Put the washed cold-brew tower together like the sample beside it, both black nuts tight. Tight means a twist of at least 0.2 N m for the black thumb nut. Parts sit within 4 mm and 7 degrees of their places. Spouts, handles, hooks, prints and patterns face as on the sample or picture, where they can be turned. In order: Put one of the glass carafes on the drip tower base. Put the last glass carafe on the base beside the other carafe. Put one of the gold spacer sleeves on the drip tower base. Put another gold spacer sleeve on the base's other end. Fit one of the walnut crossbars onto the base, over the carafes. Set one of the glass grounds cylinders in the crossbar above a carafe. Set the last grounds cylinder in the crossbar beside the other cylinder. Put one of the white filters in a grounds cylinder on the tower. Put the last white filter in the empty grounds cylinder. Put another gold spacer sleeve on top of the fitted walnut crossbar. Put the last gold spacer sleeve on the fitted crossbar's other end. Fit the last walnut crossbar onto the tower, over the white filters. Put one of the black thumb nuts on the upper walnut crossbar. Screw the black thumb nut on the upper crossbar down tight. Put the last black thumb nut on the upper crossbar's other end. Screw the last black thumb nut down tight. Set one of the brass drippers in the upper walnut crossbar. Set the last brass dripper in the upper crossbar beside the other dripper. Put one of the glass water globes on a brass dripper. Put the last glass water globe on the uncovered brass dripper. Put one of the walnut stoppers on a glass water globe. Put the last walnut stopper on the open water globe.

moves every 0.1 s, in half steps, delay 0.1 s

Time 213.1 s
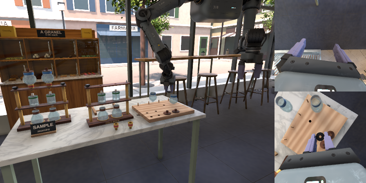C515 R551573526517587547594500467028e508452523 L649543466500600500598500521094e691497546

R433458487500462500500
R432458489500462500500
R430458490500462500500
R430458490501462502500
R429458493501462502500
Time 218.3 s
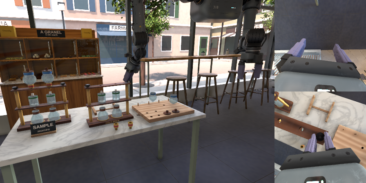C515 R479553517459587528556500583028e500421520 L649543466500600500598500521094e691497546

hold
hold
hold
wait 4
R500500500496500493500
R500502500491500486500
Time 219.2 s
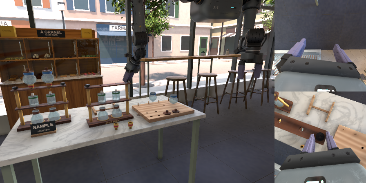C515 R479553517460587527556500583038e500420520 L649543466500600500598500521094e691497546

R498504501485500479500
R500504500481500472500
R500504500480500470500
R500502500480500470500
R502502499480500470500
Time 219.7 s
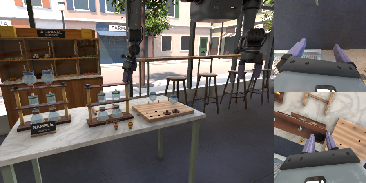C515 R479554517481597513556500583038e500411519 L649543466500600500598500521094e691497546

R499500498481500472500
R501502498485500479500
R502502499490500486500
hold
hold
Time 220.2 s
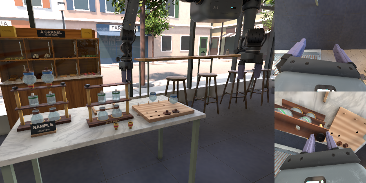C515 R479554517500600500556500583038e500411520 L649543466500600500598500521094e691497546

hold
R500500500500472500500
R500500500500442500500
R500500500500422500500
R499500498500410500500
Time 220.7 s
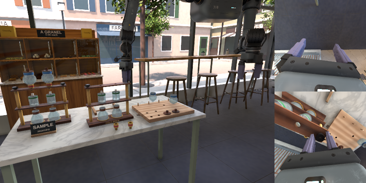C515 R479554517500600500530500595038e500411520 L649543466500600500598500521094e691497546

R500500500500400500500
R500500500500394500500
R500500500500392500500
R500500500500392500500
R500500500501392502500
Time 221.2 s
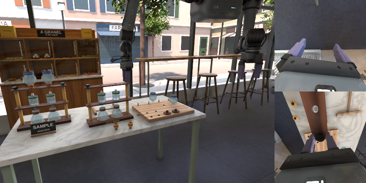C515 R479555517500600500438500578038e500411519 L649543466500600500598500521094e691497546

R500500500501392502500
R500500500500392500500
R500500500500392500500
R500500500500392500500
R500500500500392500500
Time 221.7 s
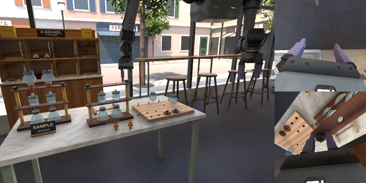C515 R479555517500600500401500487038e501411517 L649543466500600500598500521094e691497546

R500498500500390500500
R500498500500392500500
R500500500500392500500
R500500500502394499478
R499500498500402500500
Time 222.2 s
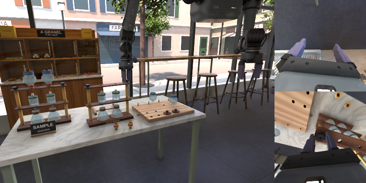C515 R479554517500600500460500408038e501411516 L649543466500600500598500521094e691497546

R500500500500414500500
R500500500500448500500
R500500500
R500500500500498500500
hold
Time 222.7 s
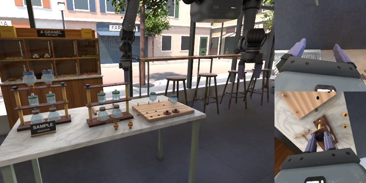C515 R479554517500600500510500400028e501412515 L649543466500600500598500521094e691497546

hold
hold
R500500500500534500500
R500500500500570500500
R500500500500592500500
R500500500500602500500
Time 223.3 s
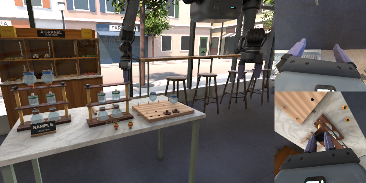C515 R479554517500600500466500406028e501412516 L649543466500600500598500521094e691497546

R500500500500606500500
R500500500500608500500
R500500500500608500500
R500500500500608500500
R500500500500608500500
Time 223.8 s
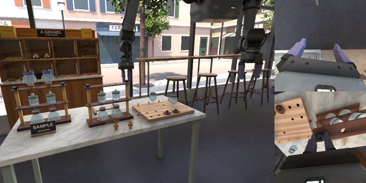C515 R479554517500600500402500480028e501411518 L649543466500600500598500521094e691497546

R500500500500608500500
R500500500500608500500
R500500500500608500500
R500500500500608500500
R500500500500608500500
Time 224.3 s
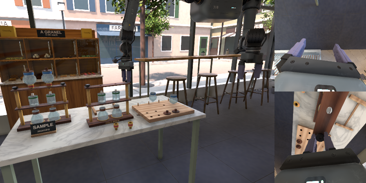C515 R479555517500600500432500574028e500411519 L649543466500600500598500521094e691497546

R500500500500608500500
R500500500500608500500
R500500500500606500500
R500500500500608500500
R500500500500608500500
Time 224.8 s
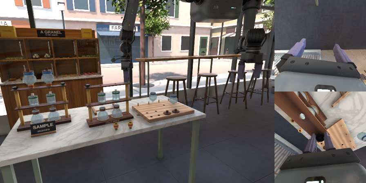C515 R479555517500600500528500596028e500411520 L649543466500600500598500521094e691497546

R500500500500608500500
R500500500500608500500
R500500500500608500500
R500500500500608500500
R500500500500608500500
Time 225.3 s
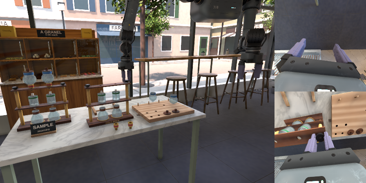C515 R479555517500600500597500526028e500411521 L649543466500600500598500521094e691497546

R500500500500608500500
R500500500500608500500
R500500500500608500500
R500500500500606500500
R500500500500594500500
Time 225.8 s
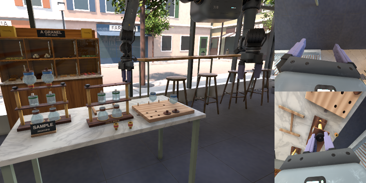C515 R479555517500600500573500431028e500411522 L649543466500600500598500521094e691497546

R500500500500576500500
R500500500500544500500
R500500500500516500500
hold
hold
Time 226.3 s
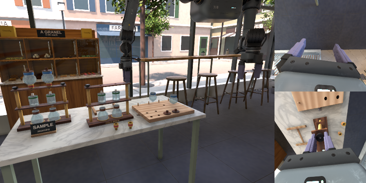C515 R479555517500600500543500410028e500411522 L649543466500600500598500521094e691497546

R500500500500494500510
R500500500500484500500
R500500500500454500500
R500500500500422500500
R500500500500404500500
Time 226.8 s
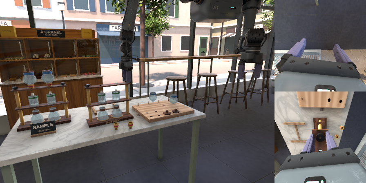C515 R479555517500600500571500429038e500411522 L649543466500600500598500521094e691497546

R498500501501398502500
R499500498500396500500
R500500500500394500500
R500500500500394500500
R501500502500396500500
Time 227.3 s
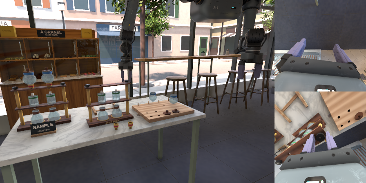C515 R479555517500600500598500521038e500411521 L649543466500600500598500521094e691497546

R500500500500396500500
R500500500500394500500
R499500498500394500500
R499500498500396500500
R500500500500396500500
